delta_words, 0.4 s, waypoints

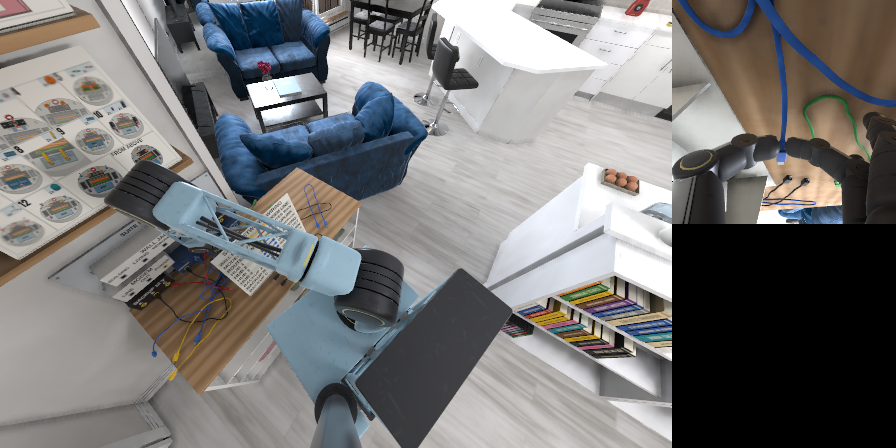R -465 1035 514, 26 91 31, -68 -6 73, 5, tips 0 -17 158, 30 100 174, 0 11 160, -30 95 176. Base. Camera 1898, 0 84 54, 100 0 0

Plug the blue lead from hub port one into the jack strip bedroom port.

R right 24 up 5 away 21 tipnear 2 ccw 3 tipleft 3 close 5t500508495i500496502m500487492r500500499 B500500500
